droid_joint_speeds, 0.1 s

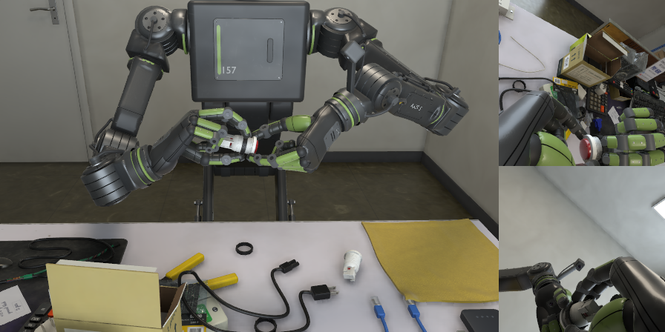R joints 36 16 -19 76 -44 72 97, 496 -25 240, 0 98 -22, -7 22 97, 26, tips 15 26 124, 24 66 125, 6 67 125, -10 40 63, -21 39 57. L joints 57 39 -51 104 86 -52 88, 499 1 234, -24 -94 -24, -87 10 49, 15, tips 15 -25 124, 15 -65 125, 7 -45 63, -10 -43 56, -22 -42 51. Torso joints 355. Camera 1144 -31 499, -91 3 -42, 3 100 1

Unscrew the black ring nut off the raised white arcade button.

[0.59, -0.19, -0.09, -0.81, -0.09, 1.16, -1.31, 0.89, 0.000, 0.000, 0.000, 0.000, 0.000, 0.000, 0.000, 0.000, 0.000, 0.000, 0.000, 0.000, 0.000, 0.000, 0.000, 0.31, -0.43, -0.03, -1.06, 1.08, -1.14, 0.04, 1.00, 0.000, 0.000, 0.000, 0.000, 0.000, 0.000, 0.000, 0.000, 0.000, 0.000, 0.000, 0.000, 0.000, 0.000, 0.000, 0.000]
